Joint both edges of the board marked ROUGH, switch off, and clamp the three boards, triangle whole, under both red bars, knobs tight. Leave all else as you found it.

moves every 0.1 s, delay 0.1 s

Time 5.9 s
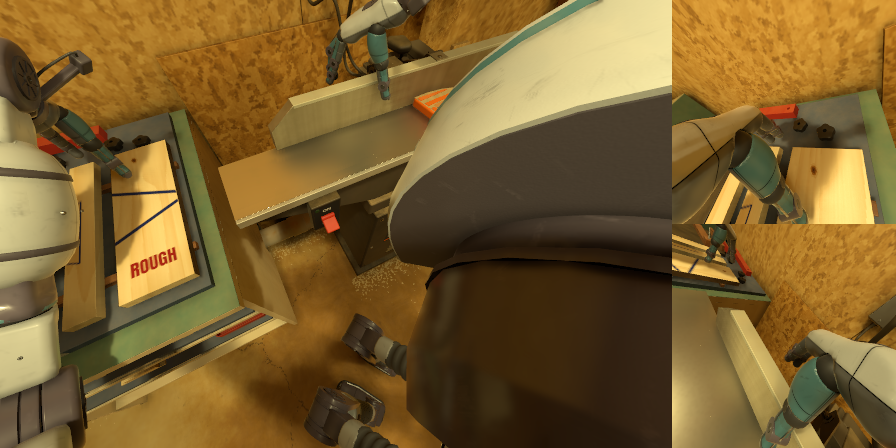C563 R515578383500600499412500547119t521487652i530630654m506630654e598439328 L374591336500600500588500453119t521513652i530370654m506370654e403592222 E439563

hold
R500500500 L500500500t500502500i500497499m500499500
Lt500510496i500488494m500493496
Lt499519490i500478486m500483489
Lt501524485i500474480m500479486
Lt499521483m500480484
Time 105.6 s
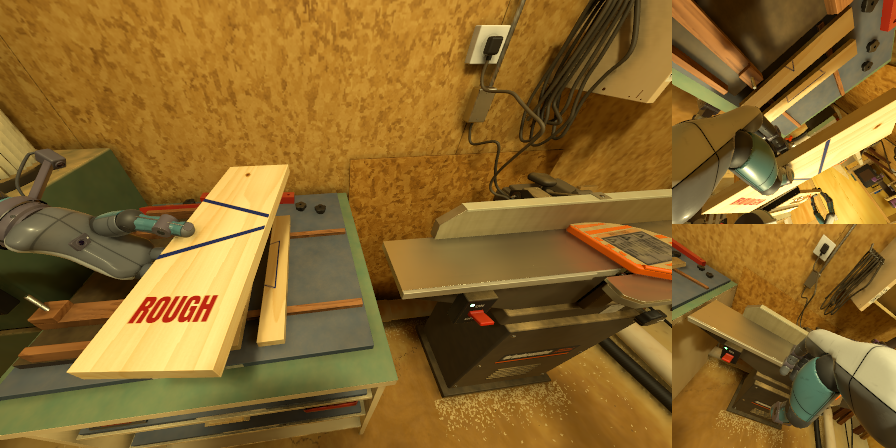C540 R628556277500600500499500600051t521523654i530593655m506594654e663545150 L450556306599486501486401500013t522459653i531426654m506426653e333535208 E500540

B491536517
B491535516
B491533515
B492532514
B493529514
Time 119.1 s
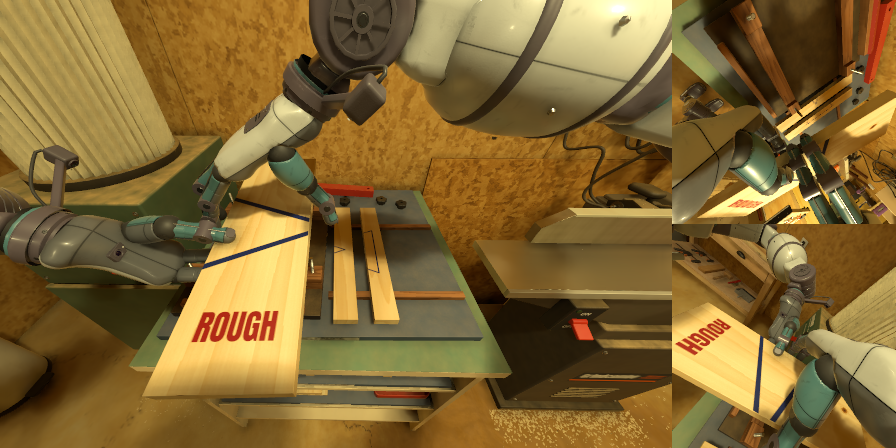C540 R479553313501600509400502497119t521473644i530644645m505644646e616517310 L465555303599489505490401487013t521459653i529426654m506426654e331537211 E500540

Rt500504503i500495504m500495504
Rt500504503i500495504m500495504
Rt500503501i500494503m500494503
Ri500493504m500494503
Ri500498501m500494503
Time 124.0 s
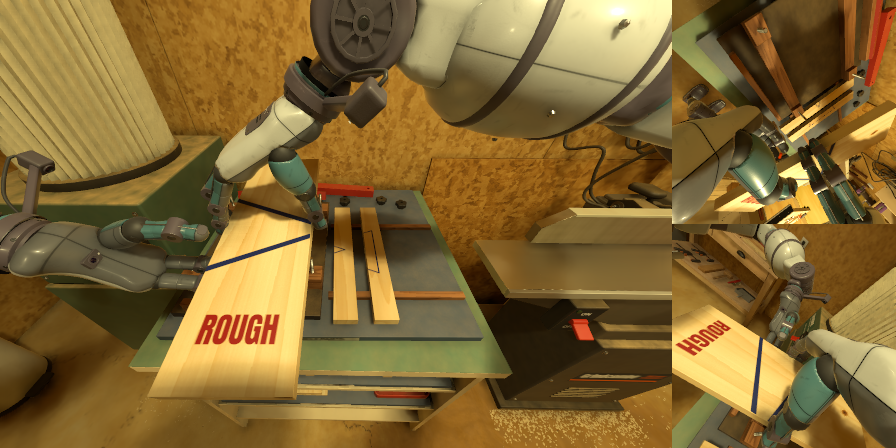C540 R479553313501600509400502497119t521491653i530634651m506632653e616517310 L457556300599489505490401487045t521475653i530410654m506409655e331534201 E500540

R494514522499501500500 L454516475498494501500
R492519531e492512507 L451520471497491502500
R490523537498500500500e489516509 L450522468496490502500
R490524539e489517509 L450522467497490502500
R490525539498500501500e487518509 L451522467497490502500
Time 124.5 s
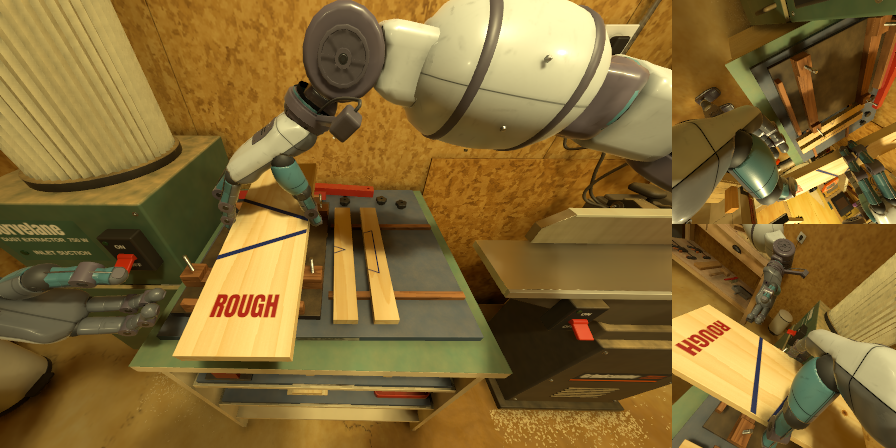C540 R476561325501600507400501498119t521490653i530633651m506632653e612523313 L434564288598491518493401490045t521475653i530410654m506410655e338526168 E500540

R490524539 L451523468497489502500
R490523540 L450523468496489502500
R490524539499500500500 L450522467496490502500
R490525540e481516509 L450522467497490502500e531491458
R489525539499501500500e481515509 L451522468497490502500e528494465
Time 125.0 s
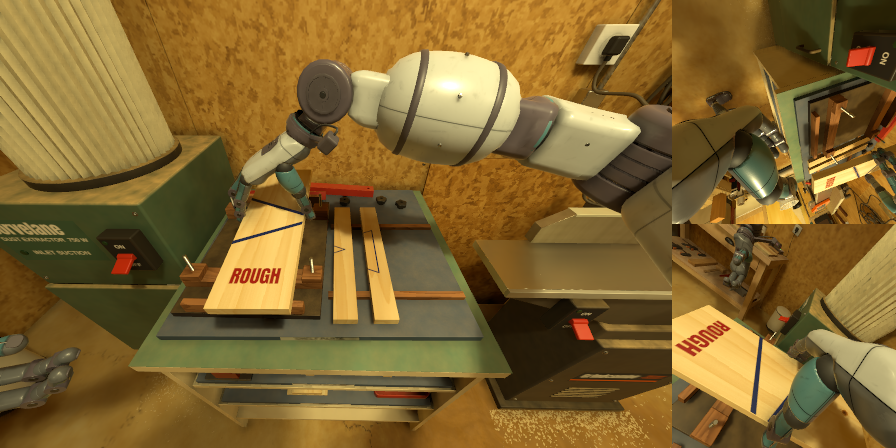C540 R470573345501600504400501498119t521490653i530633651m506632653e605532318 L409575272593495536497400495045t521475653i530410654m506410655e354518139 E500540

R490523538499501501500e481514508 L454521469497490502500e526495471
R491521534e481514507 L459519472497492502500e521495478
R494515526t502535504i499480505m500487502 L469514480497494501500
R496509516500500500500 L480509488498496501500
R498503507 L491505495
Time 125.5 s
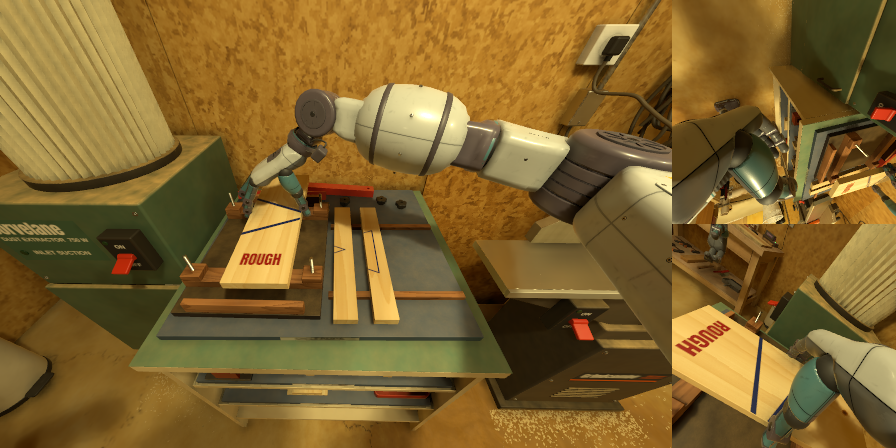C540 R466585362500600502400500499119t521490653i530633651m505632653e595540321 L387585258586499551499400499045t521475653i530410654m506410655e366516125 E500540

L498501498
hold
hold
L500500500
hold
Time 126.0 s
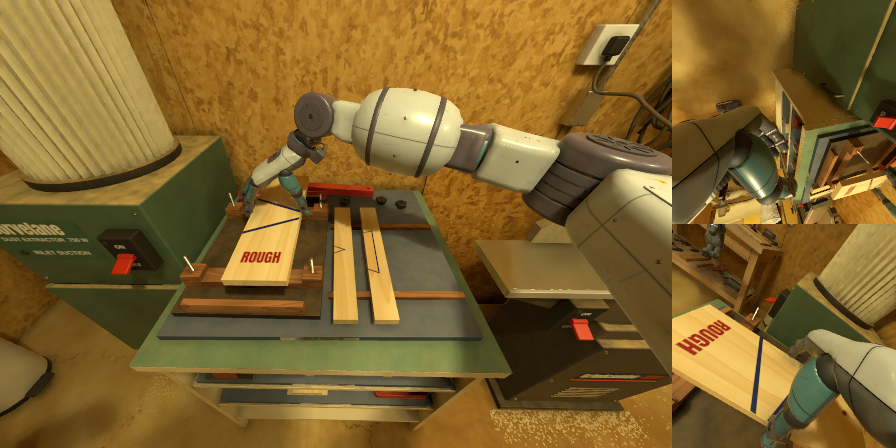C540 R465586364500600502400500498119t521491653i530634651m505632653e594540322 L385586257586500552500400500045t521475653i530410654m506410655e367515124 E500540

hold
R500497500 L500500501
hold
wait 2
R498509499498500500500
R497519499497500500500
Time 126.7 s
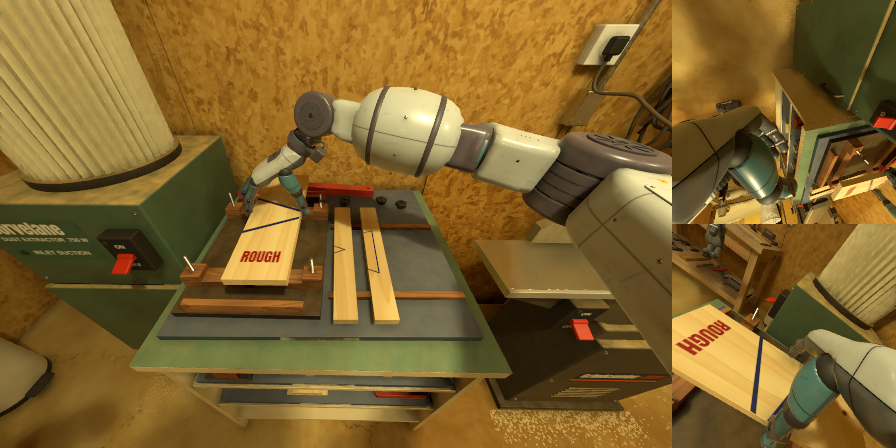C540 R465586364500600502400500499119t521491653i530634651m505632653e594540322 L385587257586500552500400500045t521475653i530410654m506410655e366515125 E500540

R497527500496500500500
R498525501497500500500e498511500
R499520500
R500516499
R500512499
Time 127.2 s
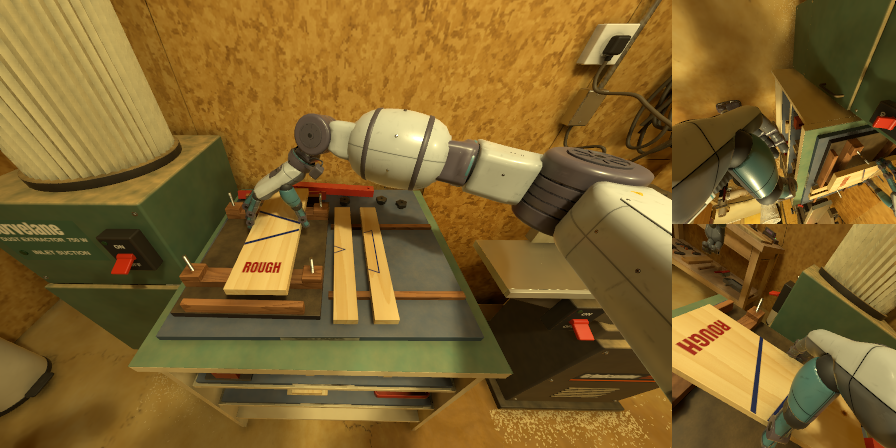C540 R464598364501600498400501498119t521491653i530634651m505632653e592547322 L385586257586500552500400500045t521475653i530410654m506410655e366515124 E500540

R500510500
R500505501
R500502500
hold
R500500499499500500500
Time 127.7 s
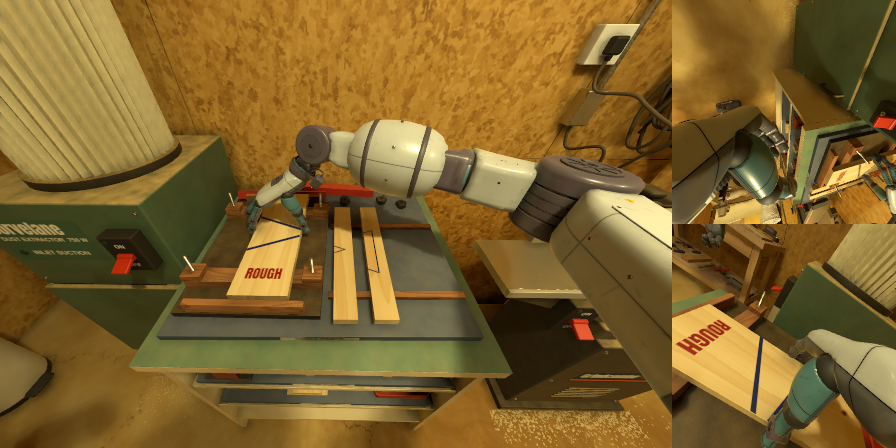C540 R464601364500600498400500498119t521491653i530634651m505632653e592549322 L385586257586500552500400500045t521475653i530410654m506410655e366515125 E500540

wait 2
Rt501517503i499490503m500493501
Rt500499500i500499500m500499500
Ri500501500m500501500
Ri500501499m500501499
Rt500501500m500501499
Ri500501499m500501499
Rt500496499i500505497m500505497
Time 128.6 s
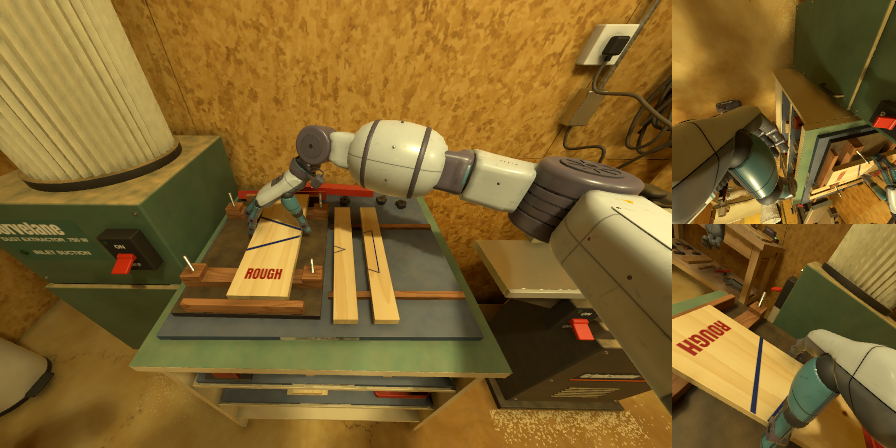C540 R464602364500600497400500498119t521488652i530636650m505634652e592549322 L385586257586500552500400500045t521475653i530410654m506410655e366515125 E500540

Rt500488494i500510493m501509494
Rt500484492i500510493m501510494
Rt500489493m501506496
Rt500496497i500501500m500501500
Rm500498501
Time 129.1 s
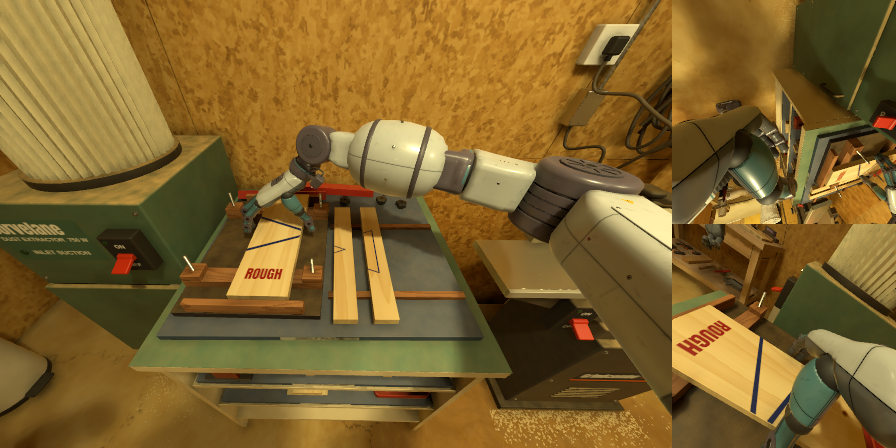C540 R464601364500600497400500498119t521474645i530646642m506644646e592549322 L385586257586500552500400500045t521475653i530410654m506410655e366515125 E500540

Ri500497502
Ri500497502m500499501
Ri500497502
Rt501500500
R500494500t500500499
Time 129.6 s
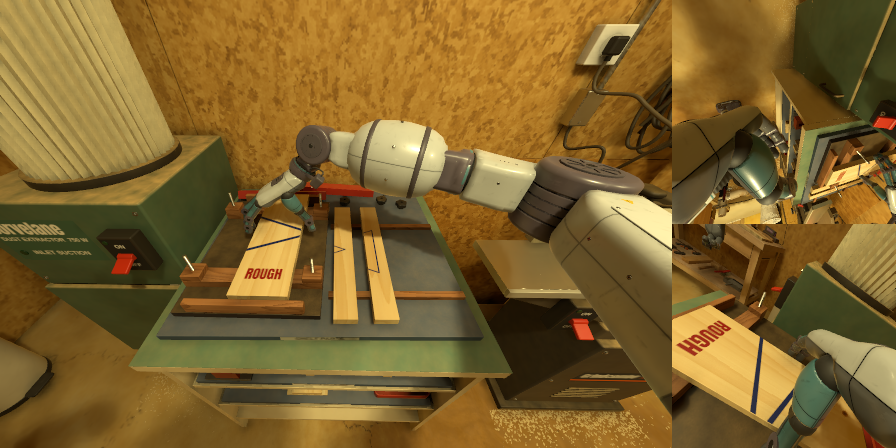C540 R464601364500600497400500498119t521474645i530643645m506643647e592549322 L385586257586500552500400500045t521475653i530410654m506410655e366515125 E500540

R500483500t500499500i500499501
R500474500
R500471500e500483501
R500478500
R500488500t500501500
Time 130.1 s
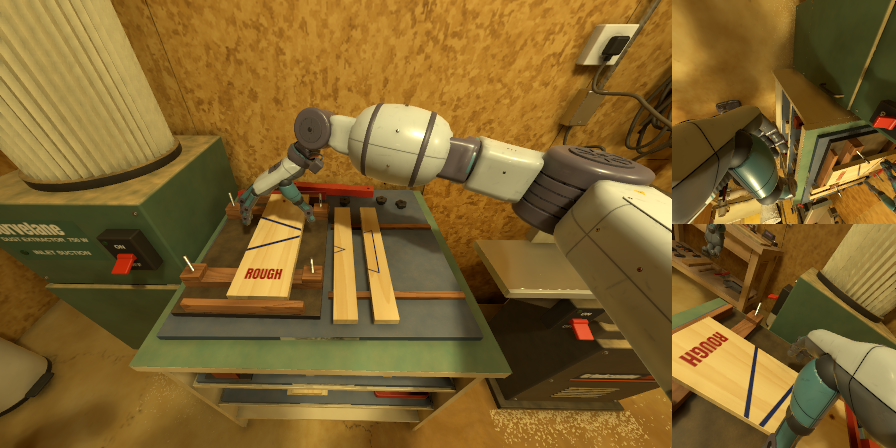C540 R464592364500600497400500498119t521474645i530642646m506643647e592545322 L385586257586500552500400500045t521475653i530410654m506410655e366515125 E500540

hold
hold
hold
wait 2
R500501500
hold
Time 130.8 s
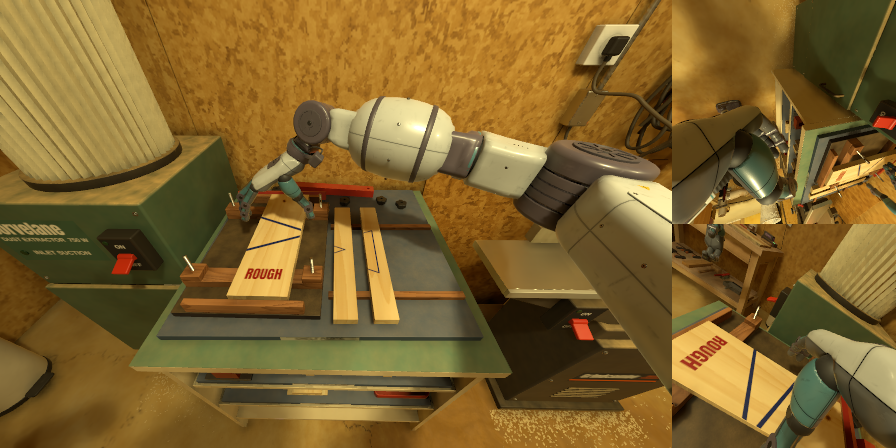C540 R464590364500600497400500498119t522475645i530642646m506643647e592543323 L385587257586500552500400500045t521475653i530410654m506410655e366515125 E500540

hold
hold
R505499499500508500500t500501500i500497501m500498501
R510497498501517500500t500504503i500494504m500494504
R517495496501527500500t500507505i500491506m500491506e531479489
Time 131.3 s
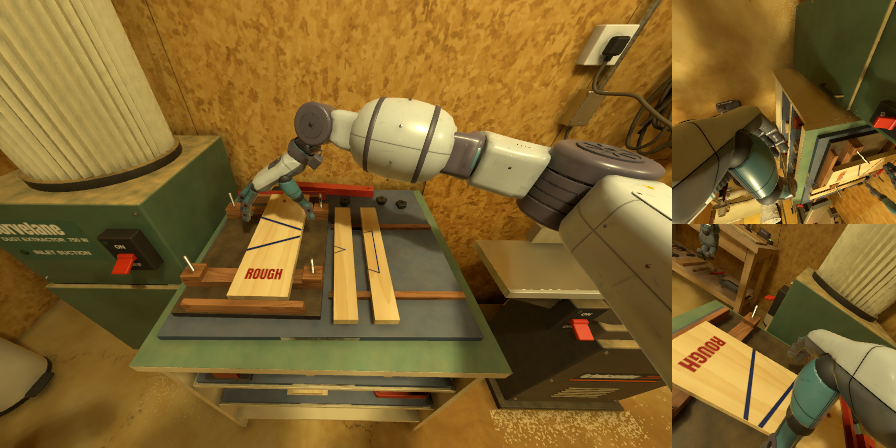C540 R465590363500600497400500505119t522475645i530640647m506642648e593543322 L385587257586500552500400500045t521475653i530410654m506410655e367515124 E500540

R521494494501533500500t500510506i500489506m500489506
R523493493501536500500t500510505i500488505m500489504e530482487
R523493493501537500500t500511504i500488503m500489502e524496489
R523494494500539500500t500511502i500490501m500489500e519498491
R524494494501540499500t500510501i500491500m500489500
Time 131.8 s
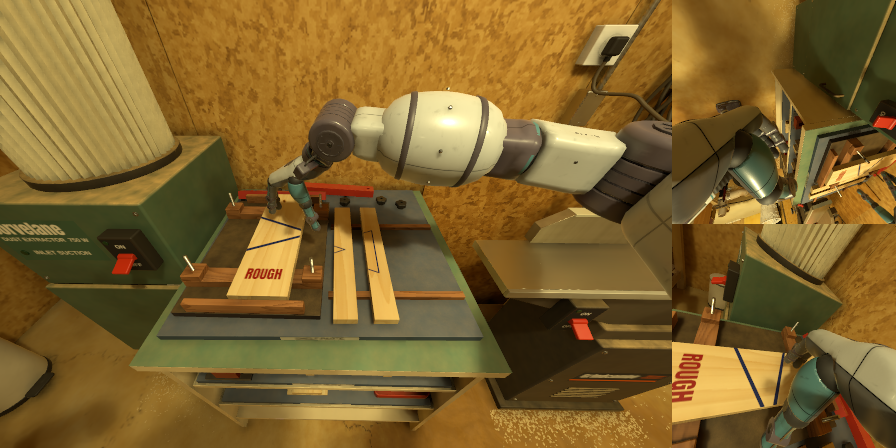C540 R476587361499600499420500560115t521489653i530623655m506625655e607535317 L384586257586500552500400500045t521475653i530410654m506410655e366515125 E500540

R525494493501541499500t500508500i500492500m500489500
R525495493501541499500t500508500i500491500m500489500
R526497493500541499500t500509500i500489500m500489500e494490502
R527499493500541498500t500511500i500490500m500489500e491488504
R528501493499542497500t500511500i500490500m500489500e485482506
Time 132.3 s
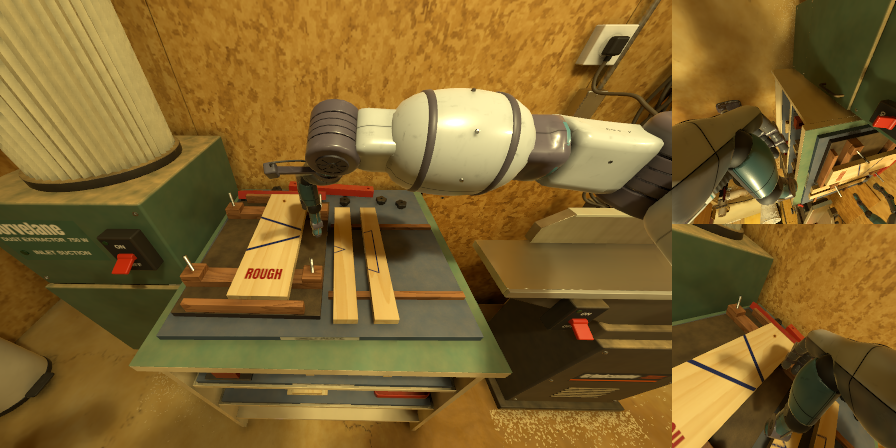C540 R488585358498600499478500597084t521504653i530608655m506608655e611532315 L384586257586500552500400500045t521475653i530410654m506410655e366515125 E500540

R529502492499542497500t500511500i500496500m500495500e483484507
R530504492498541496500t500508500i500496500m500496500e483488507
R531506492498541496500t500503500i500497500e484477505
R531507492497541496500t500498500i500500499m500499500e481456502 Le499498501
R531508492497541496500t500505499i500496499m500497499e479444499
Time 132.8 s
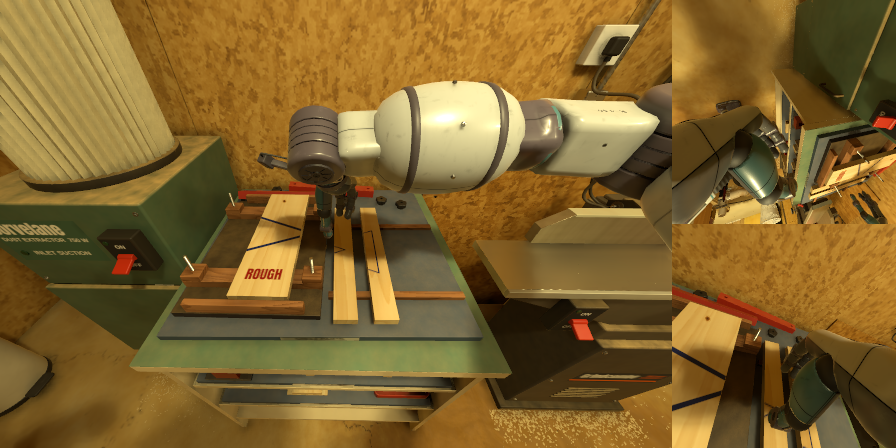C540 R503587354499600498547502588064t522516653i530600655m506599655e605525317 L384587257586500552500400500045t521475653i530410654m506410655e366515125 E500540

R531507492497541497500t500501500i500499500m500499500e476438495
R532506492498542497500t500504500i500497500m500499500e478447494
R532506492498542497500t500499500i500501500m500501500e482459494
R532507492497541497500m500501500e487478497
R528507493497536497500t500499500e491483497
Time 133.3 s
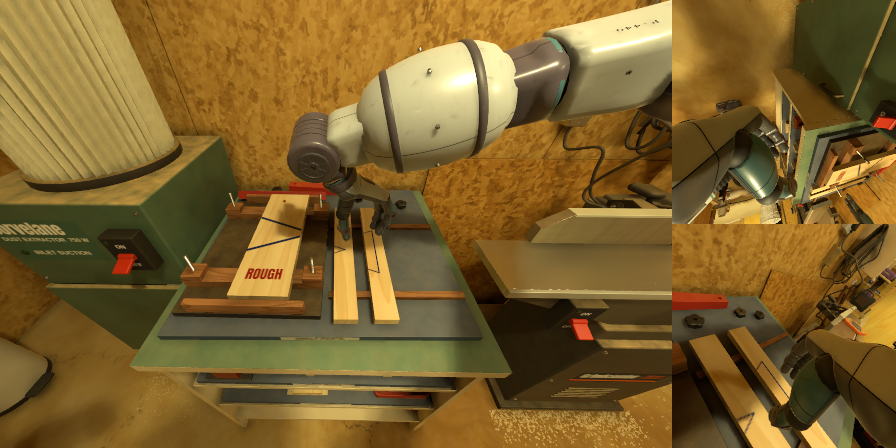C540 R521591350500600496596502529061t522517653i530599654m506598654e597498314 L385587257586500552500400500045t521475653i530410654m506410655e366515125 E500540

R522505495497529498500e496488497
R513502497498518499500e498493498
R505501498498508499500
hold
hold
